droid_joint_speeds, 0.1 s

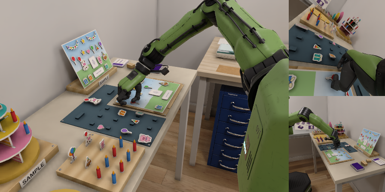R joints -43 114 88 32 74, 489 -427 7, 14 -1 -99, 64 77 8, 12, tips 18 28 107, 18 66 108, 6 44 73, -10 40 66. Torso joints 551. Base. Camera 230 346 522, 21 -84 -51, -97 -24 -1

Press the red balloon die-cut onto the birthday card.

[-0.02, 0.00, 0.01, -0.04, -0.04, 0.87, 0.000, 0.000, 0.000, -0.010, 0.005, -0.009, 0.000, 0.000, 0.000, 0.000, 0.000, 0.000, -0.001, 0.000, 0.000, 0.00]
